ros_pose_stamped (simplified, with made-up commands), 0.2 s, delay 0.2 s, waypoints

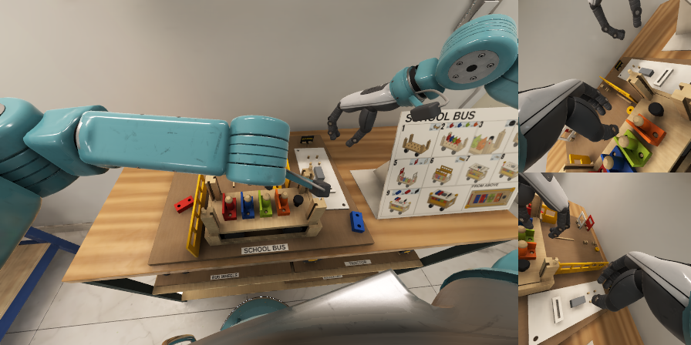R 418 -315 214, 1 0 -100, 90 44 0, 23, tips 15 28 125, 24 66 125, 6 66 125. L 389 -121 163, 8 0 -100, -89 44 -7, 31, tips 15 -23 124, 24 -68 126, 6 -69 125. Base. Head -16 50. Camera 151 -22 484, 62 -18 -77, -28 -96 0
right_pose: {position: {x: 0.4177, y: -0.3145, z: 0.2144}, orientation: {x: 0.530, y: 0.848, z: 0.000, w: 0.004}}
right_gripper: {position: 0.0235}
right_thumb: {thumb_x: 0.0150, thumb_y: 0.0276, thumb_z: 0.1248}
right_index: {index_x: 0.0236, index_y: 0.0660, index_z: 0.1249}
right_middle: {middle_x: 0.0060, middle_y: 0.0662, middle_z: 0.1251}
left_pose: {position: {x: 0.3894, y: -0.1207, z: 0.1633}, orientation: {x: -0.527, y: 0.849, z: -0.022, w: 0.034}}
left_gripper: {position: 0.0309}
left_thumb: {thumb_x: 0.0152, thumb_y: -0.0227, thumb_z: 0.1243}
left_index: {index_x: 0.0241, index_y: -0.0685, index_z: 0.1258}
left_middle: {middle_x: 0.0060, middle_y: -0.0687, middle_z: 0.1248}
base: {forward: 0.0000, left: 0.0000, turn_left: 0.000}
head: {pan: -0.286, tilt: 0.873}

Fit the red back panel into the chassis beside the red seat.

right_pose: {position: {x: 0.4178, y: -0.3137, z: 0.2140}, orientation: {x: 0.530, y: 0.848, z: -0.001, w: 0.004}}
right_gripper: {position: 0.0244}
right_thumb: {thumb_x: 0.0152, thumb_y: 0.0277, thumb_z: 0.1248}
right_index: {index_x: 0.0236, index_y: 0.0661, index_z: 0.1248}
right_middle: {middle_x: 0.0060, middle_y: 0.0670, middle_z: 0.1251}
left_pose: {position: {x: 0.4762, y: -0.0732, z: 0.1733}, orientation: {x: -0.554, y: 0.831, z: -0.024, w: 0.030}}
left_gripper: {position: 0.0294}
left_thumb: {thumb_x: 0.0150, thumb_y: -0.0246, thumb_z: 0.1243}
left_index: {index_x: 0.0240, index_y: -0.0686, index_z: 0.1258}
left_middle: {middle_x: 0.0068, middle_y: -0.0687, middle_z: 0.1248}
base: {forward: -0.0002, left: -0.0002, turn_left: 0.000}
head: {pan: -0.283, tilt: 0.872}
